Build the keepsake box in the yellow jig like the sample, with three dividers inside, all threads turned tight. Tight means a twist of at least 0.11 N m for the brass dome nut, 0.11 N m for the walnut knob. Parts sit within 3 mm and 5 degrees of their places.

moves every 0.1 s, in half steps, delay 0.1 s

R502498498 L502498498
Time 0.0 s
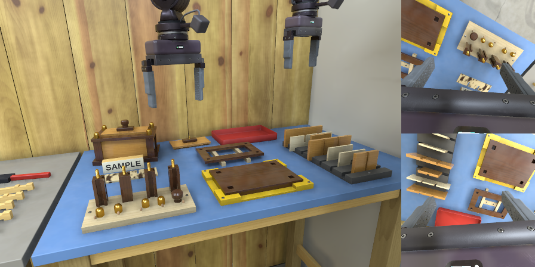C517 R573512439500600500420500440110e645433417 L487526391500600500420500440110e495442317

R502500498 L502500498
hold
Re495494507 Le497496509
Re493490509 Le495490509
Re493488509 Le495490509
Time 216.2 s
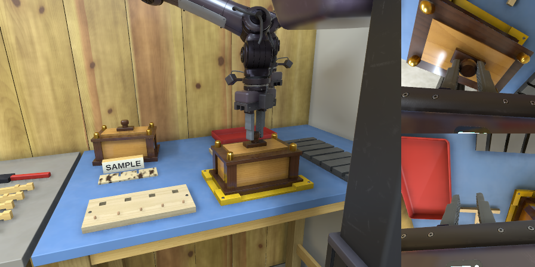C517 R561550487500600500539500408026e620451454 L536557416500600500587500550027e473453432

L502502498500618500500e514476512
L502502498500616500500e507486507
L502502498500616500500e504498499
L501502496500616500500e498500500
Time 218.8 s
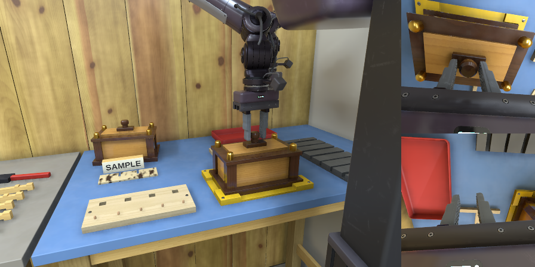C517 R561550487500600500539500408026e620451454 L536557416500600500409500458036e478446435

L502498498500384500500
L502500498500384500500
L502500498500384502500e487520492
L502500498500384502500
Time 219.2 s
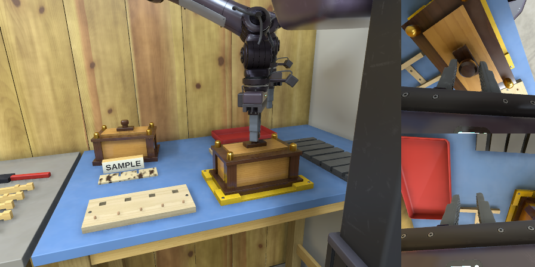C517 R561550487500600500539500408026e620451454 L536557416500600500476500403036e473452432

L502500498502384500500
L502498498502382500500
L502498498500384500500e492514491
L502500498500384500500
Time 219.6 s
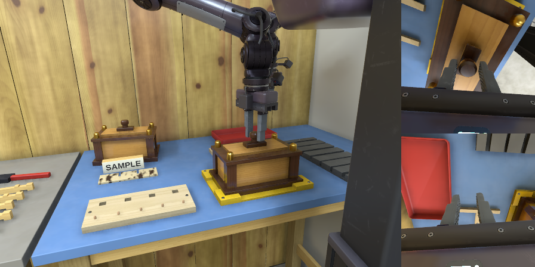C517 R561550487500600500539500408026e620451454 L536557416500600500561500421036e471457430

L502500498500384500500
L502498498500384500500
L502498498500384500500
L502500498500382502500e499516494
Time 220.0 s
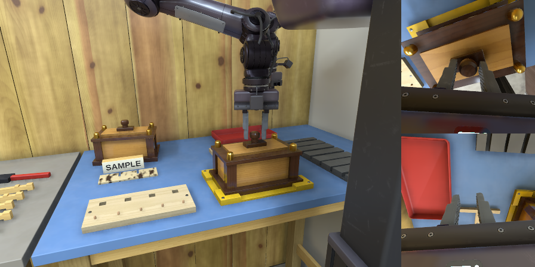C517 R561550487500600500539500408026e620451454 L536557416500600500600500497036e468461427

L502500498500382502500
L504498499500384500500e500496502
L502498500500384500500e503490504
L502498498500384500500
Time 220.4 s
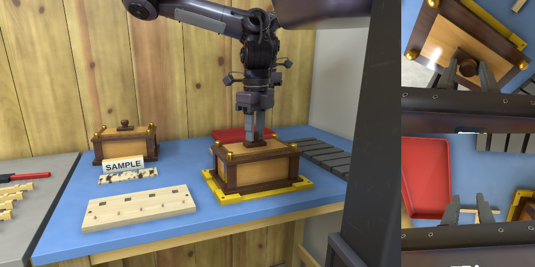C517 R561550487500600500539500408026e620451454 L536557416500600500564500577036e468464426

L501500496500382500500e498496500
L502500498500382502500
L504498499500384502500e500506500
L504498497500384500500e500494502
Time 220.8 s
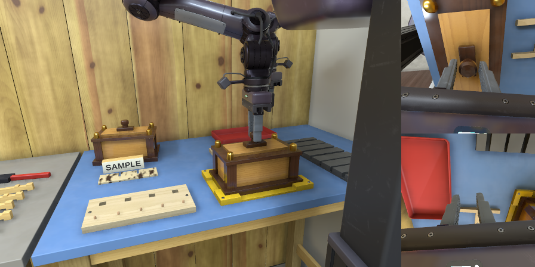C517 R561550487500600500539500408026e620451454 L536557416500600500480500598036e468464426

L502498498502384500500e498492502
L502500498500384500500
L502500498500390500483
L500498498500426500500
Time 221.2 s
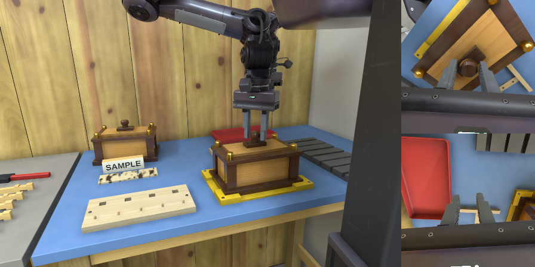C517 R561550487500600500539500408026e620451454 L536557416500600500411500546036e468465426

L502498498500466500500
L502500498500488500500
L502500498
Le503494504
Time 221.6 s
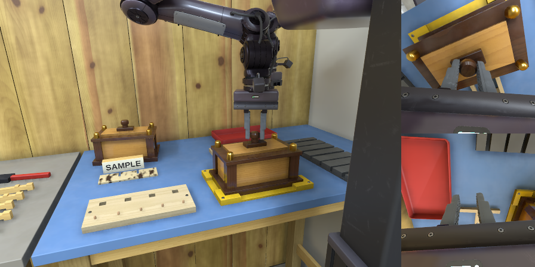C517 R561550487500600500539500408026e620451454 L536557416500600500402500522027e467466424

hold
hold
hold
L502500498500550500500
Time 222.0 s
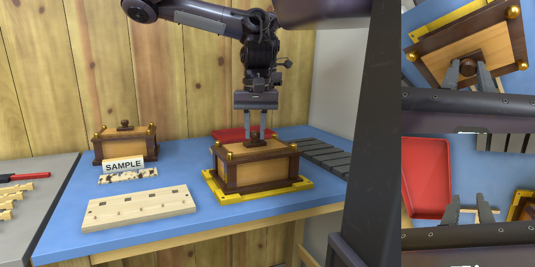C517 R561550487500600500539500408026e620451454 L536557416500600500402500522027e467466425

L502502498500600500500
L502502498500616502500e509480515
L502502498500616500500
L502502498500618500500
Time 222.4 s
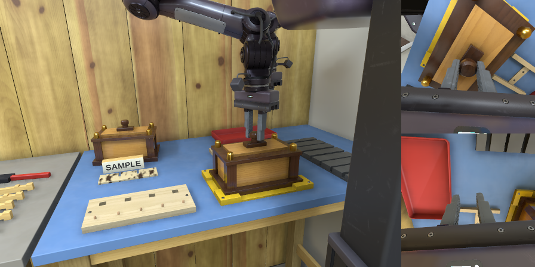C517 R561550487500600500539500408026e620451454 L536557416500600500441500580027e468463426

L502502498500618500500e510480513
L502502498500616500500
L502502498500616500500
L502502498500616500500e514478512
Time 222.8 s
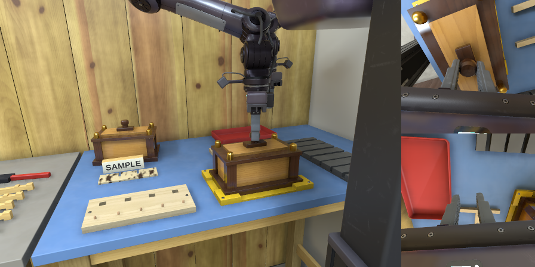C517 R561550487500600500539500408026e620451454 L536557416500600500525500597027e470459429

L502502498500618500500
L502502498500618500500
L502502498500618500500e514474514
L502502498500616500500
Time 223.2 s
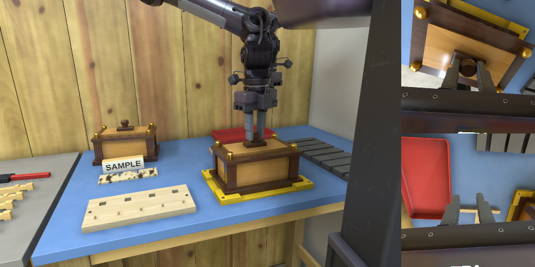C517 R561550487500600500539500408026e620451454 L536557416500600500592500540027e472454431

L502502498500616500500
L502502498500618500500e505490505
L502502498500618500500e502500500
L502502498500616500500
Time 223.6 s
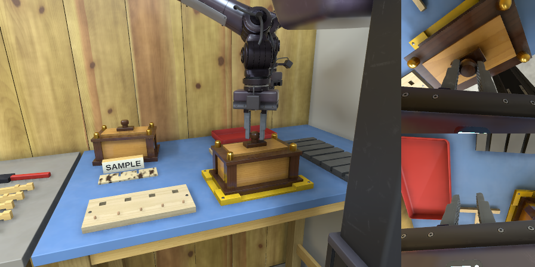C517 R561550487500600500539500408026e620451454 L536557416500600500588500453027e475450434

L502502498500616500500e500500500
L502502498500618500500
L502502498500618500500e493506497
L502502498500616500500
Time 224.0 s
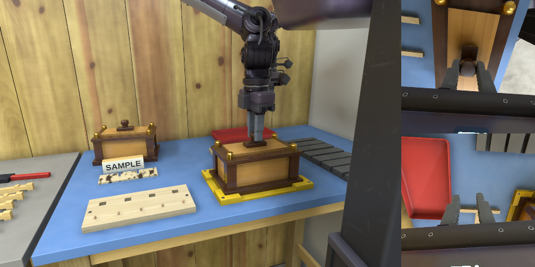C517 R561550487500600500539500408026e620451454 L536557416500600500518500402027e476449434

L502502498500616500500e498502498
L502502498500618500500e497504496
L502502498500616500500
L502502498500616500500
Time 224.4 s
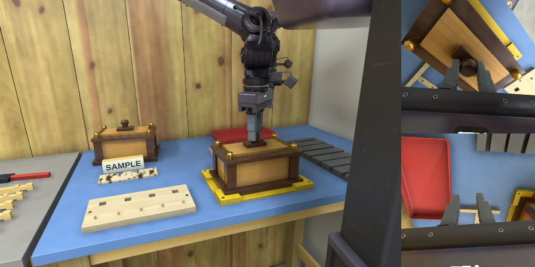C517 R561550487500600500539500408026e620451454 L536557416500600500435500424027e475450434

L502502498500610500510
L502502498500574500509
L502502498500534500500
L502502498500512500500
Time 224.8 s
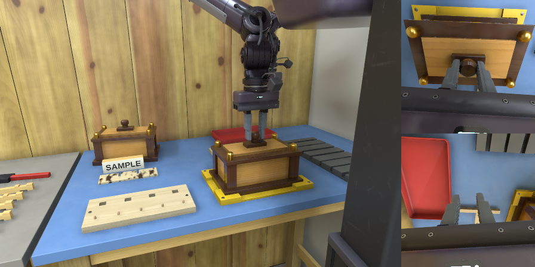C517 R561550487500600500539500408026e620451454 L536557416500600500402500481027e478446435

hold
hold
hold
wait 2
L502498498500450500500
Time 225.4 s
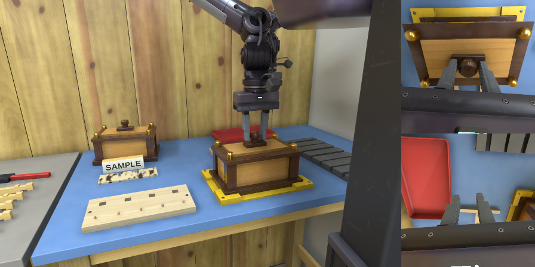C517 R561550487500600500539500408026e620451454 L536557416500600500401500484036e479445436

L502498498500400500500
L502498498500384500500e482522489
L502498498500384500500
L502500498500384502500
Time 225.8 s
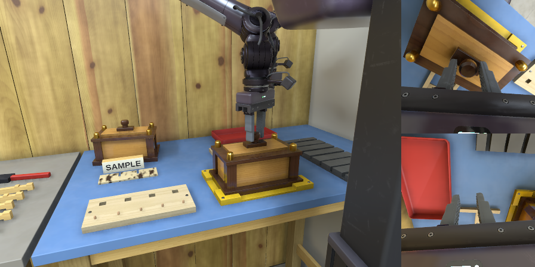C517 R561550487500600500539500408026e620451454 L536557416500600500436500423036e476449434

L502500498500384502500
L502500498500382500500
L502500498502382500500e486520488
L502498498502384500500
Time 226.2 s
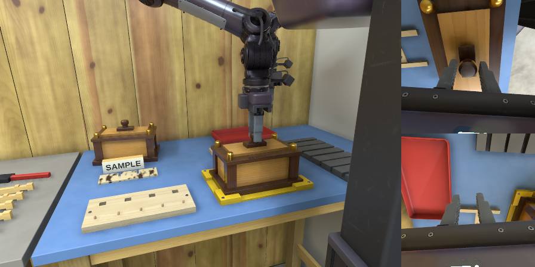C517 R561550487500600500539500408026e620451454 L536557416500600500520500402036e472455431

L502498498500384500500
L502500498500384500500
L502500498500384500500e494514491
L502498498500382500500
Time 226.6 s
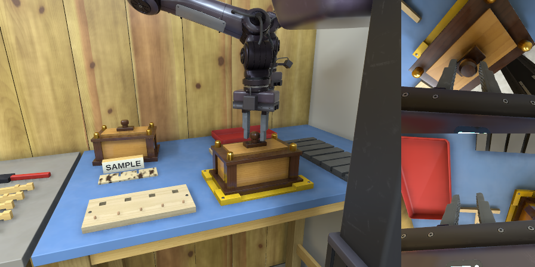C517 R561550487500600500539500408026e620451454 L536557416500600500589500454036e469460428

L502498498500382500500
L502500498500384500500
L502500498500384502500e497514494
L502498498500384502500e505496505
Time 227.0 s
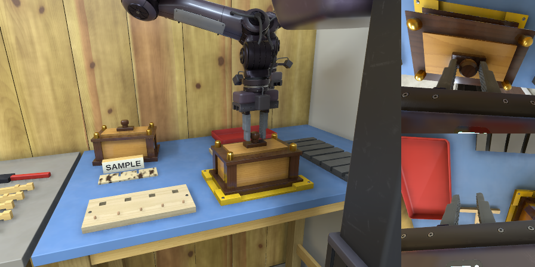C517 R561550487500600500539500408026e620451454 L536557416500600500591500542036e467464426

L504498499500384500500e502496502
L504500499500384500500e498502498
L502500498500384500500e500494502
L502498498500384500500
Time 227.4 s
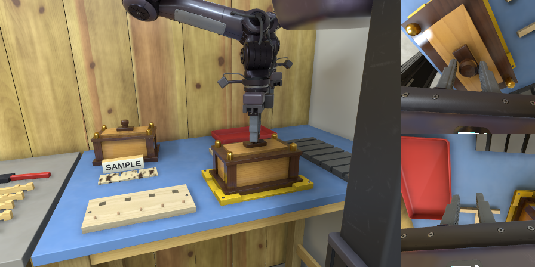C517 R561550487500600500539500408026e620451454 L536557416500600500524500597036e468464426

L502498498500388500500e497506494
L501500496500416502500e500502502
L502498498500448502483e506486511
L502498500500468500500
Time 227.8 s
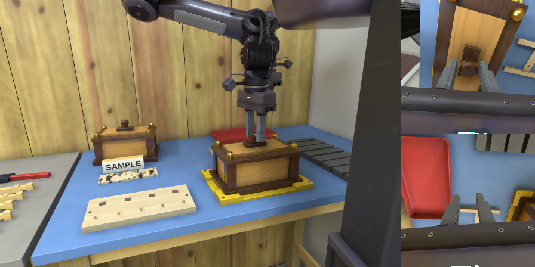C517 R561550487500600500539500408026e620451454 L536557416500600500454500589036e468465426

L502500498500480500500
L501500496
hold
hold
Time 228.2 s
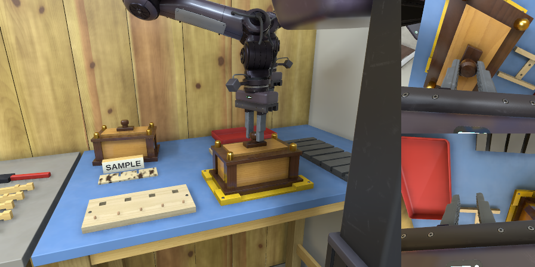C517 R561550487500600500539500408026e620451454 L536557416500600500443500582027e468463426

hold
hold
L502498498500500500490
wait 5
L501498496
hold
hold
L502498498500550500500e507486507
L502500498500600500500
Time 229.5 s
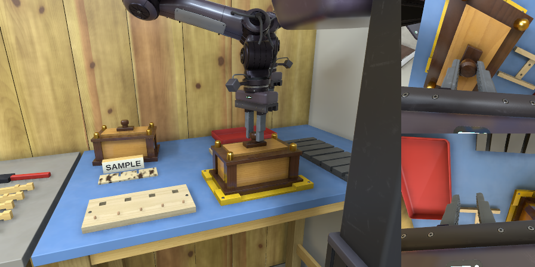C517 R561550487500600500539500408026e620451454 L536557416500600500448500585027e468463426

L502500498500614500500
L501500496500616500500e510476513
L501500496500618500500
L503500495500616500500
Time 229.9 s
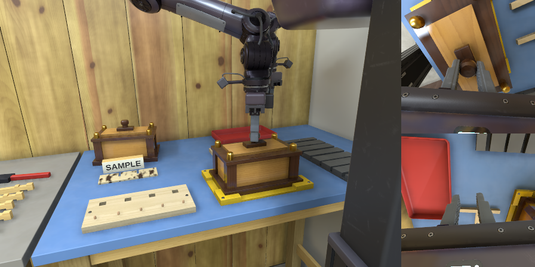C517 R561550487500600500539500408026e620451454 L536557416500600500533500595027e470459429

L503500495500616500500
L501500496500618500500e514474512
L501500496500618500500
L503500495500618500500
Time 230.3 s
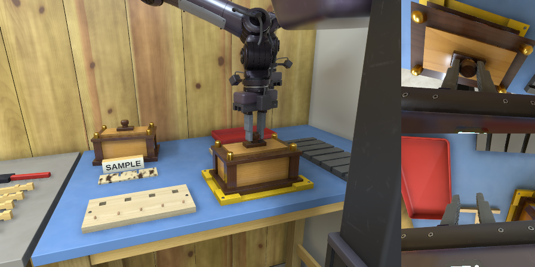C517 R561550487500600500539500408026e620451454 L536557416500600500594500534027e473454432

L502500498500620500490
L502498500500618500500e505490503
L502498500500608500500
L504498497500596500500
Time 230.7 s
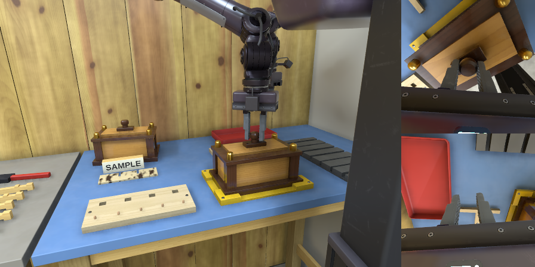C517 R561550487500600500539500408026e620451454 L536558416500600500587500450028e475451433

L504498497500576500500e500494502
L504498497500560500500e491510493
L504498497500544500500
L504498497500528500500
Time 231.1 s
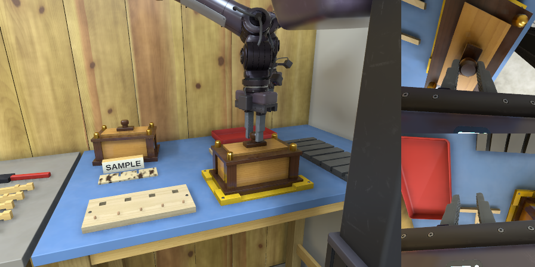C517 R561550487500600500539500408026e620451454 L536558416500600500550500413027e475450433

L504498497500518500500
L503500495500512500500
hold
hold
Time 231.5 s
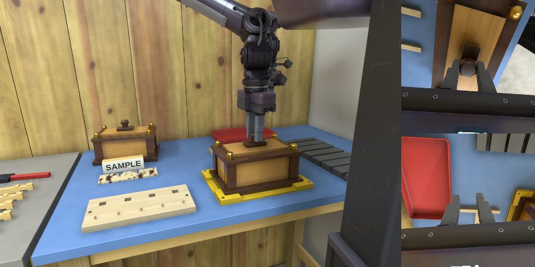C517 R561550487500600500539500408026e620451454 L536558416500600500539501408027e475450434

L503498495500502500513
hold
hold
hold
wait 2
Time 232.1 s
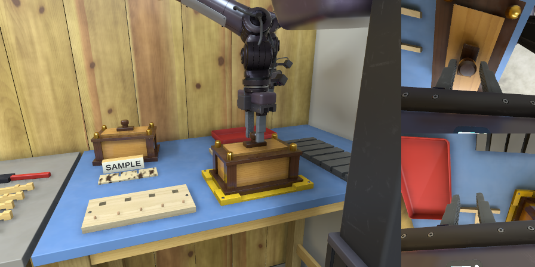C517 R561550487500600500539500408026e620451454 L536557416500600500539500408040e476450434

L502498500
L502484500
L500462500
L500436498
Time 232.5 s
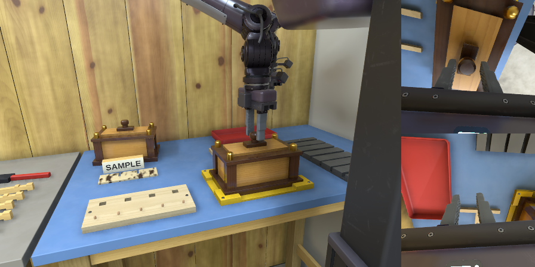C517 R561550487500600500539500408026e620451454 L536555416500600500538500408040e475449434

L497418496500496500500
L478432500500480500500
L450458502500462500500
L420490505500440500500
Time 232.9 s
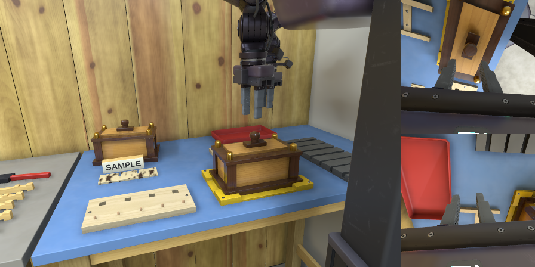C517 R561550487500600500539500408026e620451454 L532540416500600501548500412040e470439430

L397514505500424500500
L390524494500418500500
L391526480500416500500
L401524464500420502500
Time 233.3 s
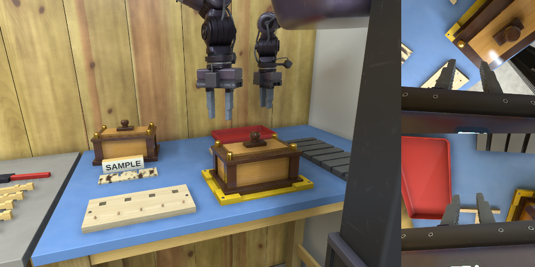C517 R561550487500600500539500408026e620451454 L509543416501600500588500453040e447441405

L413522454500426502500
L425520450500434500500
L429518449500440500500e505518349
L442514459500454502500
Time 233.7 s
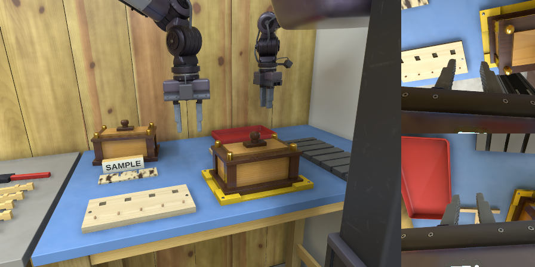C517 R561550487500600500539500408026e621451454 L490548407501600501600499506040e438449366

L461508472498470502500
L482504489500484502500
L495500497
hold
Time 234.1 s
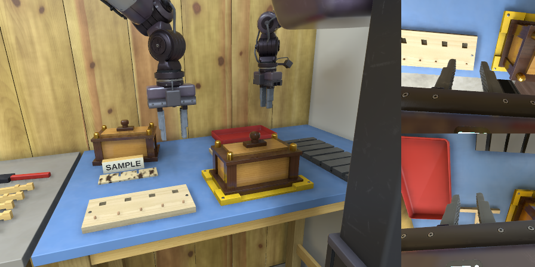C517 R561550487500600500539500408026e620451454 L483550402500600500596500526040e441449349

hold
hold
hold
hold
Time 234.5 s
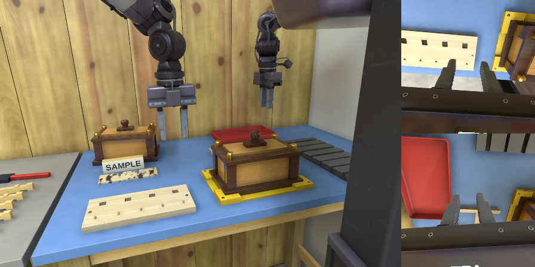C517 R561550487500600500539500408026e620451454 L483550402500600501597500526040e441449348

hold
hold
hold
hold
